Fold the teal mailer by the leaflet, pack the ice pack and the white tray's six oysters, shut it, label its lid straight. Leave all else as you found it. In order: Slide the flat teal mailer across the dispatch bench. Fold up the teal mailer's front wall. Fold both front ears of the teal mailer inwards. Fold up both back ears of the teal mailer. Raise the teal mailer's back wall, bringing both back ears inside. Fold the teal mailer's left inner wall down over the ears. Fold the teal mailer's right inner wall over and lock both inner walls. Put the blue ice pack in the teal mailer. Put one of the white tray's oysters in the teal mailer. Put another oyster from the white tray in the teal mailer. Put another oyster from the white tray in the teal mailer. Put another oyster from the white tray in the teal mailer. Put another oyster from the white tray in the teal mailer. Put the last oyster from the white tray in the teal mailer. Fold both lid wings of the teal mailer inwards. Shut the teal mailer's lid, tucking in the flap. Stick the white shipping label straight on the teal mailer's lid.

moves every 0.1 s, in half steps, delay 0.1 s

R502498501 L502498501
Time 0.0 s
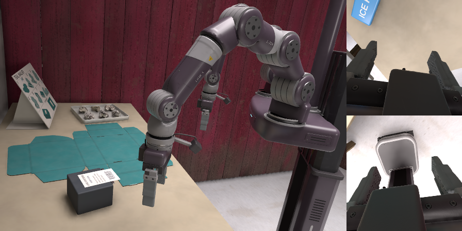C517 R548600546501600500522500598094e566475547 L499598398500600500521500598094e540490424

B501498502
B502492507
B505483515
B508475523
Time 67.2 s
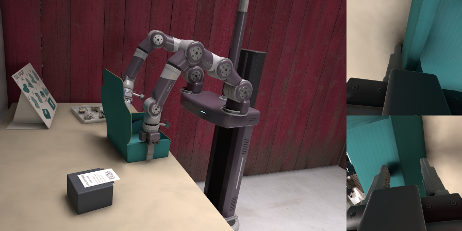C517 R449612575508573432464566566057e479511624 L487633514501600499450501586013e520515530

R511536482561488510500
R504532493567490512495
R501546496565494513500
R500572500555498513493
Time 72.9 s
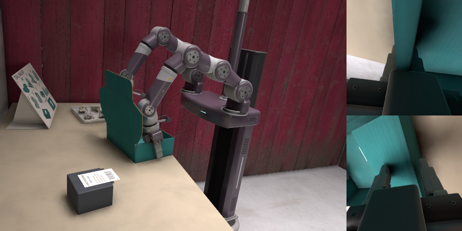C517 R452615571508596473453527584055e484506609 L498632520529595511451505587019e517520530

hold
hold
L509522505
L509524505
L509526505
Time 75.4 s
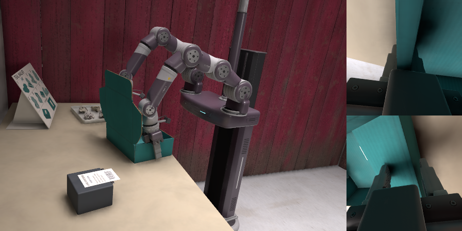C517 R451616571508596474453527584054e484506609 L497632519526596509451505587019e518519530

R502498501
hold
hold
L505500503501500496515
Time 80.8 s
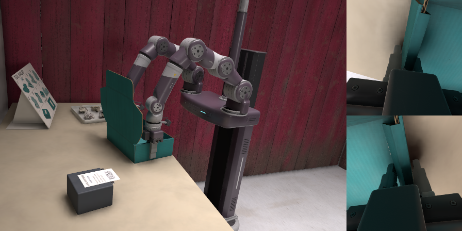C517 R449630571498600503442496581030e483517596 L490631514503600499441502581013e521513531

R495504509509500506490
R498504508509500506490
R498504508509502506490
R498504508509502506490
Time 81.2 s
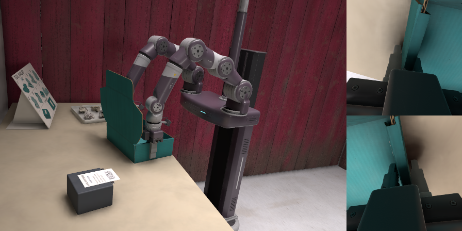C517 R449630571497600503441496581025e483517597 L490631514503600499441502581013e521513531

R498504506509500506490
R498504506509500506490
R498504506509500506490
R501504504509500506490
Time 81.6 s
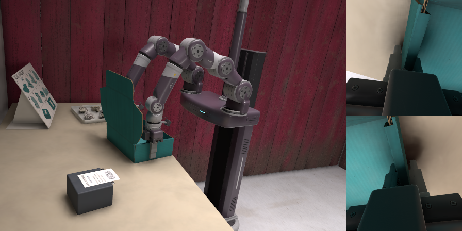C517 R449630572497600504441496581021e483517597 L490631514503600499441502581013e521513531

R501504504509502506490
R501504504507502506490
R501504502507500506491
R501504502509500506492
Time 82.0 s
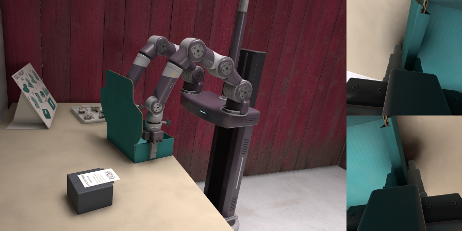C517 R448630572497600504442495581016e483517597 L491631514503600500441502581013e521513531

R502504501507500506492
R502504501509500506492
R501504502512500509500
R501502504514500510500
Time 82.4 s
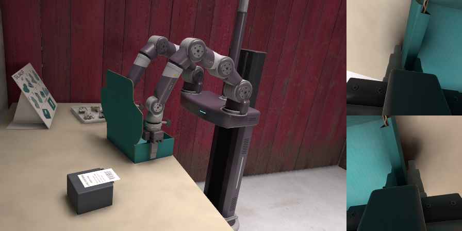C517 R448630572496600505442493581016e483517597 L491631514503600500441502581013e521513531

R501502502
hold
hold
R502512501
R502520501505500503500
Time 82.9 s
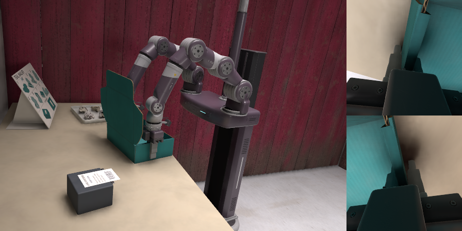C517 R448630573494600507442491581016e484517596 L491631514503600500441502581013e521513530

R502530501503502503500
R501538502503502503500
R501536502
hold
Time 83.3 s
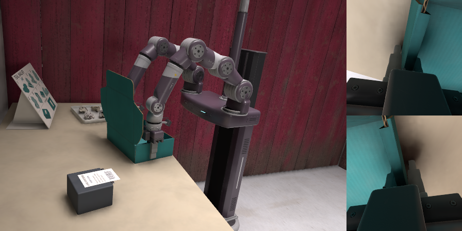C517 R448632572494600505441492581017e483518596 L491631514503600500441502581013e521514530

hold
R503520503508500502500
hold
hold
R487492509504500501500 L486480507498502499500
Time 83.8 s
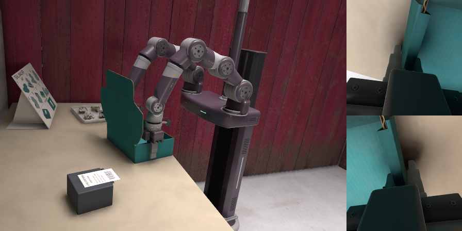C517 R448632572495600505442493581016e482519596 L491631514503600500441502581013e521513530

R471468515502502501500 L470466513500502500500
R450462524501504502500 L447468521499502502500
R441478534503506503500 L431480525499506502500
R436492539505508503500 L425492525500508500500
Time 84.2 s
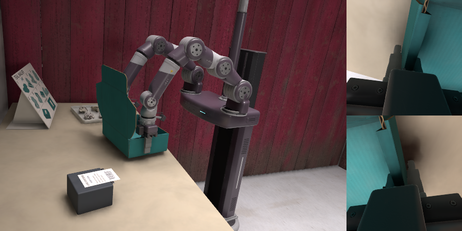C517 R442628575496600503442495582015e480517600 L484627516502600500442501581013e521512533

R432496538505508503500 L419496524499508502500
R430498537505508503500 L419496526499508502500
R434500538505508505500 L421498524498508501500
R448508532505506505500 L439506521498508501500
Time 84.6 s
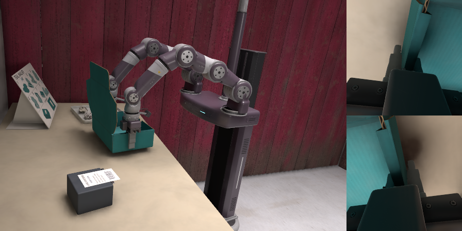C517 R426627583497600503447496585015e473521605 L464626522503600500446501584013e514520538

R461516521505504503500 L457516515
R474522514 L473522509
R483524508 L482522504499502502500
R493514504 L493512502
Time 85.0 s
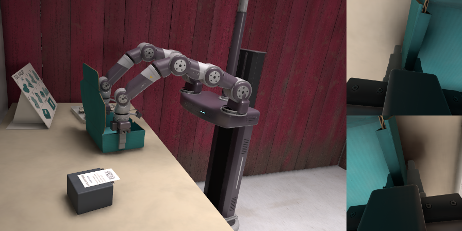C517 R418631587497600503449496586015e468528608 L455630526503600500448501586013e508530540

L500502500
hold
hold
R499498502503500503515 L502496501500500500517
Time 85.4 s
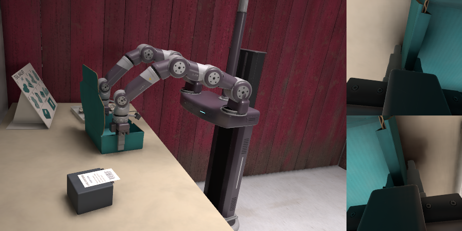C517 R417632587496600503449496586015e467529609 L454631526502600500449501586013e508533541

R499490502500500500500 L502490501
R501468502 L502466501
R501440502 L504438501
R504414501 L506410500499498504500
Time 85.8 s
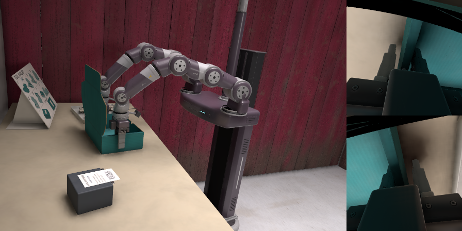C517 R417628588497600502449496586030e468527609 L454626526502600500448501586030e508531541

R508404500502496501497 L511402490498490508508
R534412503501478502500 L533422455499462502500
R564428507503456505494 L555452417502430499509
R593452508504438507500 L568478394502410499500
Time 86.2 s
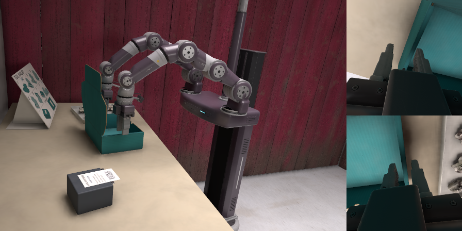C517 R421609588494600502440495580021e474513611 L458608519500600499432500574047e515516540

R611470509504426507494 L572490387501404502509
R617480511504422507500 L573496389501404504500
R615482512504420507495 L573496389499404504510
R617482513504420507500 L572494387499402504500
